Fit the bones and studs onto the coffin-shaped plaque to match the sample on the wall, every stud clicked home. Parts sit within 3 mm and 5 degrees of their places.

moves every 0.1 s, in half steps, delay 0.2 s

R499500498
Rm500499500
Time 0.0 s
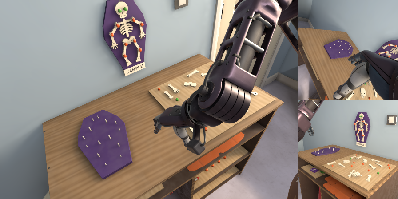C543 R501599317500600500421500561081t513490603i518589604m503590605r489590602l476588586e559524350

Ri498500500m500484499r500491501l500498501
Ri496500500m500463488r500464495l502480506
Ri496500500m501453468r502446473l505455497
Ri497500500m502464463r502456456l506448473
Rm502484473l504466460
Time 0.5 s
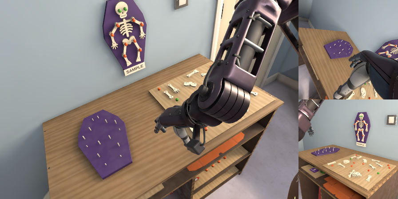C543 R501599317500600500421500561074t513490603i515589604m503563600r489566601l477576590e559524350

Rm501496488
Rm500498494l500500488
Rm500499496r500500498l501500497
R501504497m500500497r500500498l501500498
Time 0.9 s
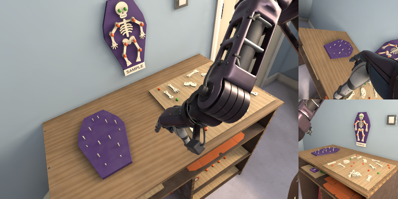C543 R501599317500600500421500561061t513489603i513589604m505537566r491533560l482532553e559524350

R501518497e500518500
R499534498r500500498e500536500
R499542498e502544499
R499534498l500501499e502536499
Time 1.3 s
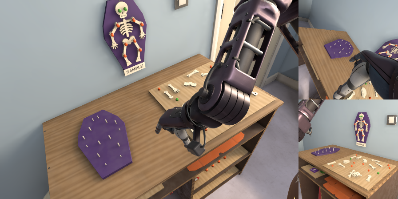C543 R501601317500600500421500561061t513489603i513589604m505537562r491533558l483532551e559525350

Re502520499
Rr500501499
R499500498
hold
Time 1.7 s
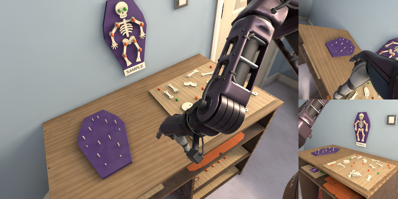C543 R501607317500600500421500561061t513489603i513589604m505537562r491533556l482533550e559532350

hold
hold
B499498502
B496492508
B491483516
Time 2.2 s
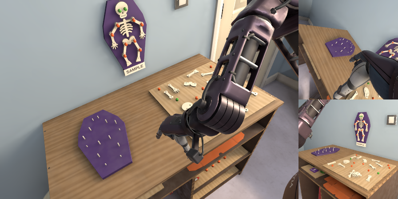C543 R501607317500600500421500561061t513489603i513589604m505537562r492534556l482533550e559533350

B486473526
B481465535
B478457542
B475450548
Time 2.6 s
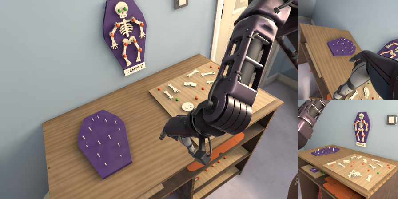C543 R505607316500600500418500557061t513489603i513589604m505537562r492534556l482533550e562532352

B473444553
B471441557
B470438560
B470438559
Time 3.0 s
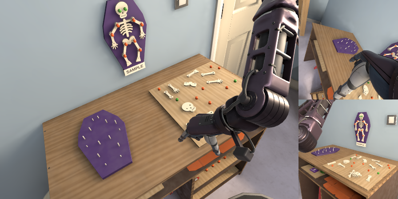C543 R520607315500600500411500545061t513489603i513589604m505537562r492534556l482533550e571533358

B471439559
B472442556
B474448551
B477453545
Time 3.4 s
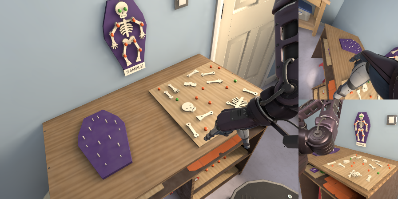C543 R538607317500600500404500529061t513489603i513589604m505537562r492534556l482533550e581533368

B480460539
B484469531
B488478522
B493488512
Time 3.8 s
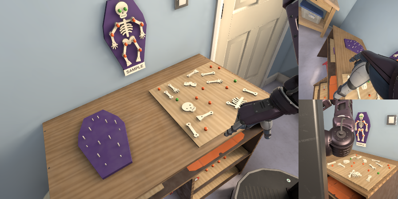C543 R553607321500600500401500514061t513489603i513589604m505537562r492534556l482533550e588532378

hold
hold
hold
hold
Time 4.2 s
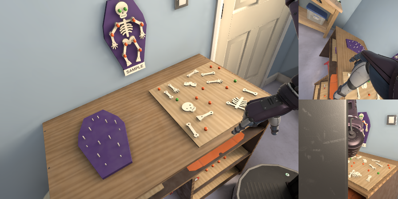C543 R556607322500600500401500511061t513489603i513589604m505537562r492534556l482533550e589532379

hold
hold
hold
R493496513501496502500t500504501i500496501
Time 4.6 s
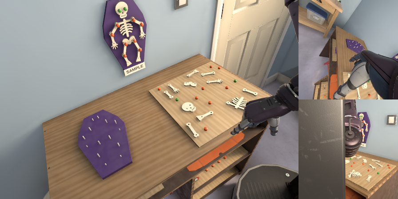C543 R556607322500600500401500511061t513489603i513589604m505537562r492534556l482533550e589533380

R483488533501490504500t500512501i500489501
R467478563502478506500t500511501i500486501
R455470590504470507500t500513500i500487500
R445468612505464509500t500511500i500488500e547536630
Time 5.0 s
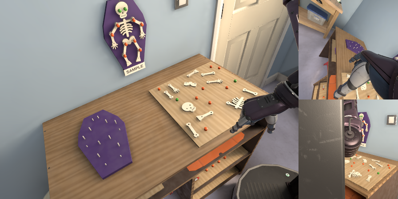C543 R554606324499600500400499509054t513494604i513584605m505537562r492534556l482533550e589533383

R440470623507462508500t500511500i500494500e556546627
R441478625507462510500t500506500i500495500e560556618
R444486629507460510500t500504500e558564604
R448494629510460512500t500502500i500495500r500500499
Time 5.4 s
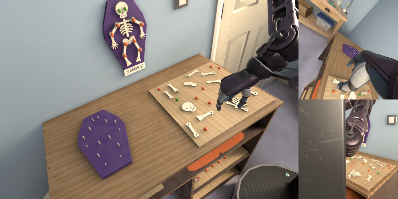C543 R544600345494600502401494486031t513509605i513568605m505537562r492534556l482533550e598539407

R453500632510460512500t500501500i500499500
R460506634512460511500t500504500i500495500m500500499
R465512637514460510500t499500500i500502500m500499500
R475518636516458510500t500499500m500499500
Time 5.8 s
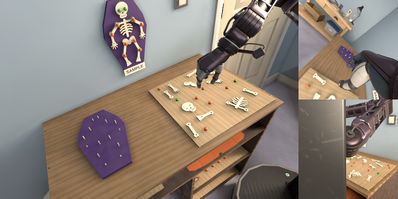C543 R533598371486599504409489460026t513512605i513565605m505537562r492534555l482533550e608553425

R484520637516456510500m500500501e529556531
R495524638516456512500t500499500e527550525
R506530634518454511500m500501500e521544519
R517554620518456509500
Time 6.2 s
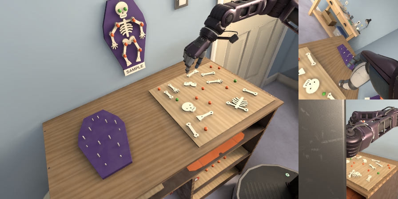C543 R527602398479597507425488435026t513513605i513566605m505536562r492534555l482533550e615566434

R522580604517460507500
R524606585516468505500
R526618569514474504500
R527626559513476502500
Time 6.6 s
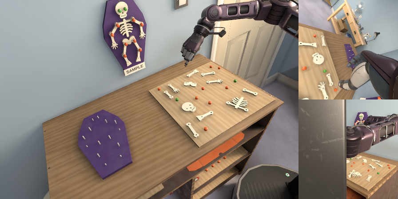C543 R530612423470595510447492416027t513512605i513566605m505537562r492534555l482533550e619575437

R524624551511478503500e491536499
R518606538509484503500
R512582524507490502500
R507548510504494501500
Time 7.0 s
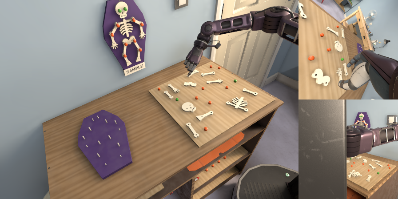C543 R534636436466593512462498408027t512512605i513566605m505537562r492534555l482533550e619584438

R503520501
hold
hold
hold
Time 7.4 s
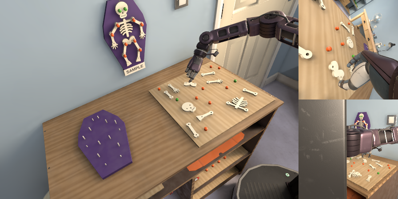C543 R536647439465593513467500406027t512512605i513566605m505537562r492534555l482533550e617588438

hold
hold
R503496497
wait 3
R498510494
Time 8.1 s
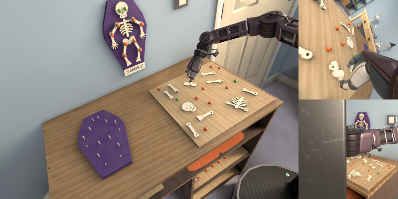C543 R536647439465593513467500406027t512512605i513566605m505537562r492534555l482533550e617587438

R496522493
R496534493
R496538495498498501500
R499532496
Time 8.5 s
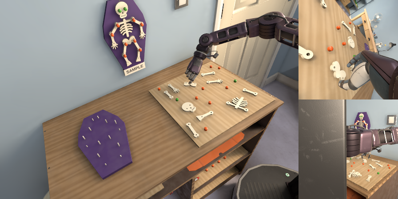C543 R535650439465593513467500406027t512512605i513566605m505537562r492534555l482533550e616588437

R499522498500500500500
R501512497
hold
hold
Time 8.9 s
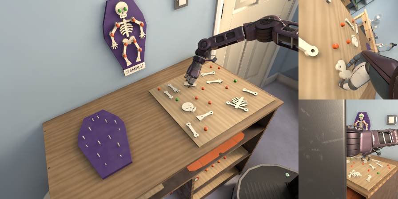C543 R535656438465593512467500406027t512512604i513566605m505537562r492534555l482533550e614591436

Rt502501500
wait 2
R502502499t501505500i500495500
R502498499
hold
Rt501505500i500495500
R501498497t501504500i500495500
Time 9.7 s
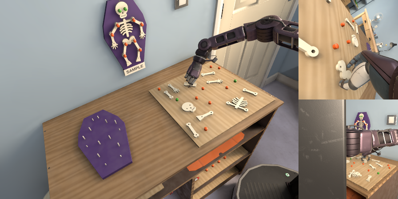C543 R535656438465593512467500406024t512514604i512564605m505537562r492534555l482533550e614591436

Rt501504500
Rt500504500i500495500
Rt500505500i500495500
Ri500495500
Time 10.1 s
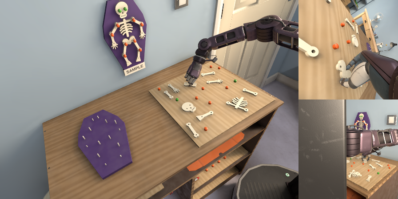C543 R535656438465593512467500406017t512518605i513558605m505537562r492534555l482533550e614591437

Rt501505500i501495500
Rt501504499i501496499m500500499
Rm500500498r500500498l500500499
Rm500500497l500500498
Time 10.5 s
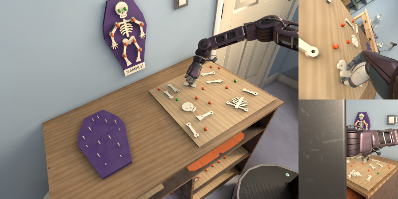C543 R535655438465593512467500406012t512521605i513555606m505537562r492534555l482533550e614591437

Rr500500498
hold
R501492497t500503499i500497499m500500499r500501499l500500499
R501480497t500502499
R503462497498504501500t500501500i500498500
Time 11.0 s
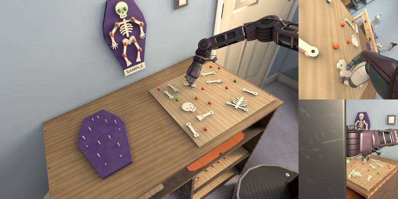C543 R535655438465593512467500406012t513522604i513555605m505537559r492534553l482533548e615591437

R506448494495514497500
R511444488492530494500t500502500m500500501l500500501
R517450482486550490500
R521462479484564488500r500500501
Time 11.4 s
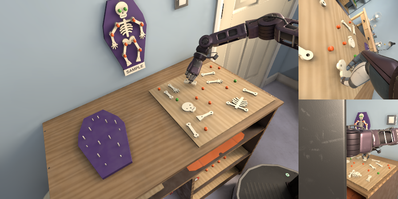C543 R535650438466593512464499407013t513521604i513555606m505537559r492534552l482533547e617589438

R519476481484570488500t500504499i500497499
R514488485486572490500
R508496487488574489500
R501498491493574490500
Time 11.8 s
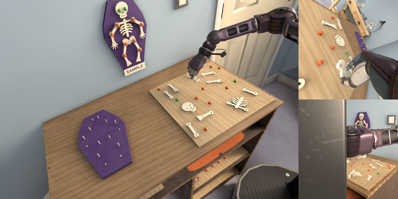C543 R540642435480597515426495432012t513522604i513555605m505537560r492534553l482533548e629585441

R496498493495576489500t499502500
R491498499499576490500
R484498503501576491500
R480498508504576492500e448478487
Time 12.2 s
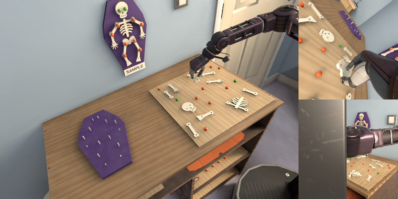C543 R541642434493598516405498470012t513522604i513555605m505537560r492534553l482533548e630584441

R474498510508576491500
R467498515510576493500
R464500518514576491500
R458500521517574493500
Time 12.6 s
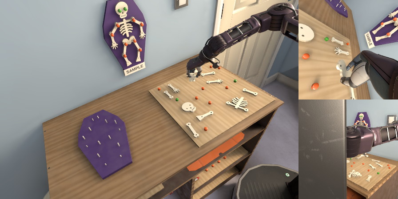C543 R537641435508598518402504521012t512521605i513555605m505537560r492534553l482533548e620580438

R455500524518572492500
R457500522517564495500
R464500518515552495500e419506442
R476498512511534496500e439504454
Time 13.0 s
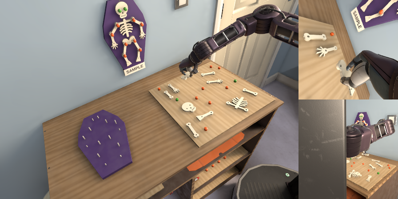C543 R530642440522595520424504565012t512521605i513555605m505537560r492534553l482533548e602579430

R489498505508518498500
hold
hold
hold
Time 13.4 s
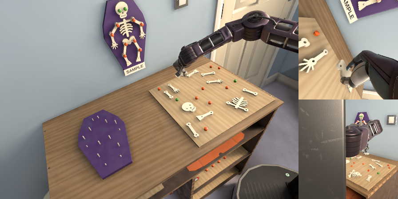C543 R524641443530593520444500583012t512521605i513555605m505537560r492534553l482533548e590579421

hold
hold
B503503500
B508509500
B514516500
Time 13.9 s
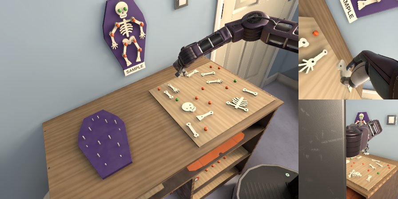C543 R524642443530593521444499583012t512521605i513555605m505537560r492534553l482533548e590579421

B519522500
B525528500
B530533500
B534538501
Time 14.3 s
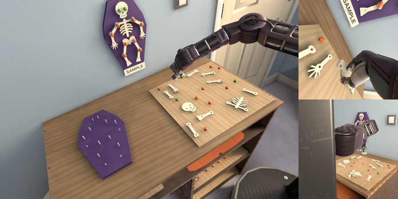C543 R517641436530593521444499583012t512521605i513555605m505537560r492534553l482533548e581579413

B537542501
B541546500
B544549500
B546552501
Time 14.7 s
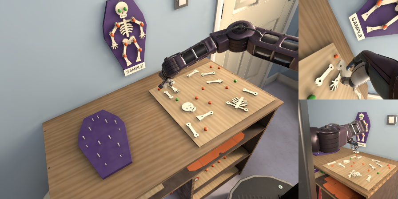C543 R503642424530593521444500583012t512521605i513555605m505537560r492534553l482533548e568579402

Rt501503499 B547553501
B547553500
B548554500
B547554501
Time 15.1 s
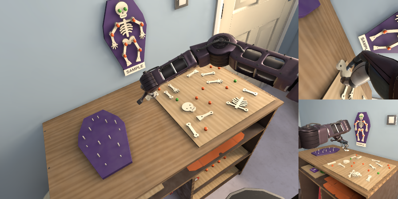C543 R481642404530593521444499583012t512522604i513555605m505537560r492534553l482533548e546579382

B547552501
B544549500
B541546500
B537542501
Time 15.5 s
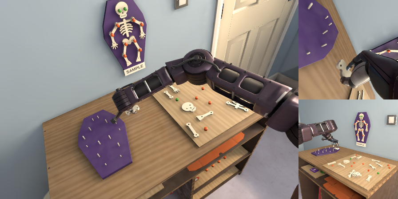C543 R458642383530593521444499583012t513522604i513555605m505537560r492534553l482533548e524579362

B534538501
B529533500
B524527500
B519521500
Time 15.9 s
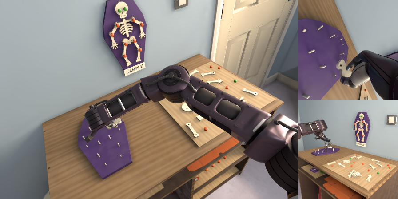C543 R440642367530593521444499583012t513522604i513555605m505537560r492534553l482533548e505579346

B513515500
B508509500
hold
hold
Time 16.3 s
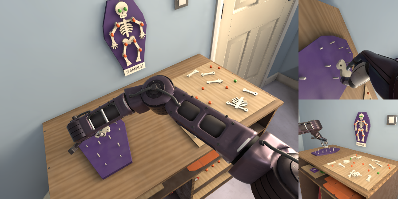C543 R430642358530593521444500583012t513522604i513555605m505537560r492534553l482533548e496579337

hold
hold
hold
R503510495500500506500
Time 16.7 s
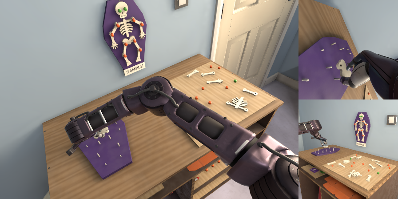C543 R430642358530593521444500583012t513522604i513555605m505537560r492534553l482533548e495579336

R505522494497500511500
R505530496497500511500
R503528495498498507500
R503520495
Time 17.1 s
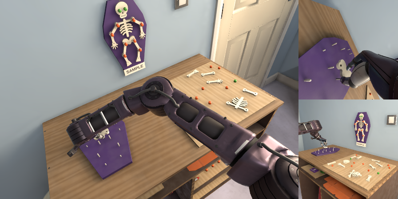C543 R430644357527594520444498583012t513522604i513555605m505537560r492534553l482533548e496580337

R503514497501500502500
hold
hold
R501498497
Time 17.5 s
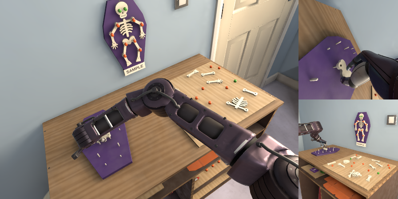C543 R430648357523595520443497582012t513522604i513555605m505537560r492534553l482533548e497582338

hold
hold
R501490497
R501482497
R501482497
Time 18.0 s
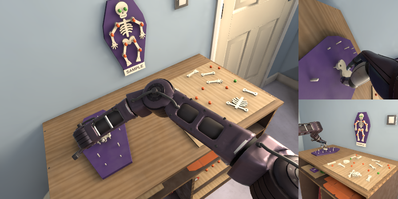C543 R430649357523595520443497582012t513522604i513555605m505537560r492534553l482533548e497583338

R502488499
hold
hold
R501498497
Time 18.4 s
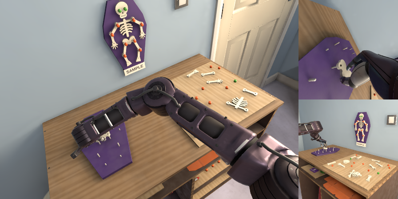C543 R430646357523595520443497582012t513522604i513555605m505537560r492534553l482533548e497582338

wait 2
R504504499
R504510499499500503500
R504512499
R501510497
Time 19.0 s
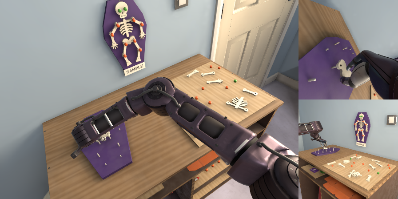C543 R430647357523595520443497582012t513522604i513555605m505537560r492534553l482533548e497582338

R501506497
hold
hold
hold
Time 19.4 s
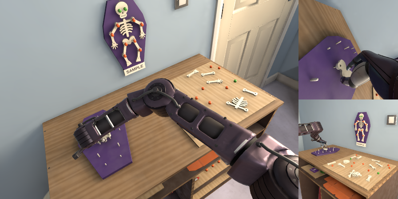C543 R430649357522596519443497582012t513522604i513555605m505537560r492534553l482533548e497583338

hold
R501488497
R501482497
R501482497
hold
R501494497
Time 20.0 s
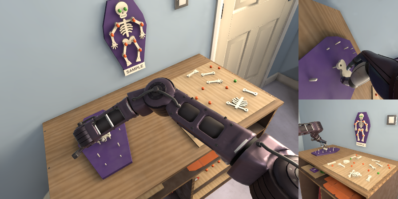C543 R430648357522596519443497582012t513522604i513555605m505537560r492534553l482533548e498582339

hold
hold
hold
R504504499
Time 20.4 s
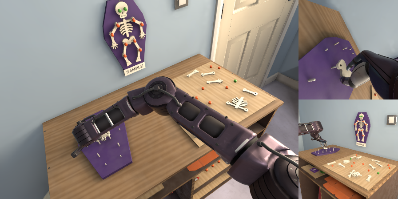C543 R430646357522596519443497582012t513522604i513555605m505537560r492534553l482533548e498582339

R504510499499498503500
R504514499
R502512499
hold
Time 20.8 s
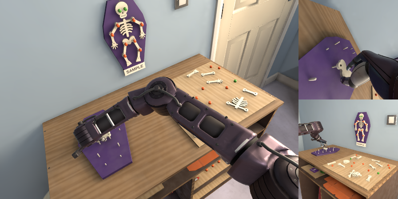C543 R430648357522596519443497582012t513522604i513555605m505537560r492534553l482533548e498582339

hold
hold
hold
hold
R503490497
